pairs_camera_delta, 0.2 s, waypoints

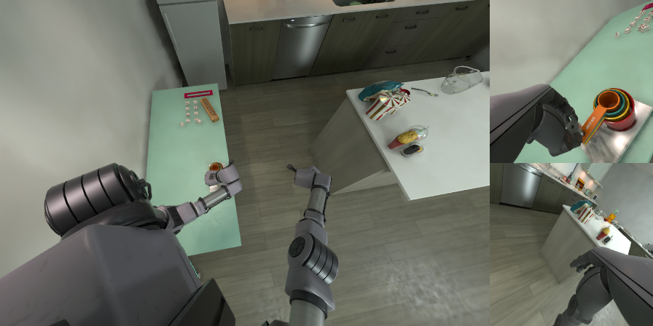R 316 74 867, 0 40 92, 81 -54 24, 96, tips 15 -12 123, 26 105 124, 5 106 125, -16 106 122, -40 102 103. L -173 97 945, 0 40 92, 98 17 -7, 18, tips 15 -28 124, 22 -61 125, 5 -60 125, -12 -42 56, -28 -40 51. Base. Camera 1030, 0 -40 -92

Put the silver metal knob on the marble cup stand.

L: position x=-1 y=+1 z=+3 grip=-15 thumb thumb_x=+2 thumb_y=-14 thumb_z=-4 index index_x=-1 index_y=+8 index_z=-3 middle middle_x=+0 middle_y=+7 middle_z=-3 ring ring_x=+0 ring_y=+1 ring_z=+1 little little_x=+0 little_y=+0 little_z=+0 | base forward=+0 left=+0 turn_left=+0.0
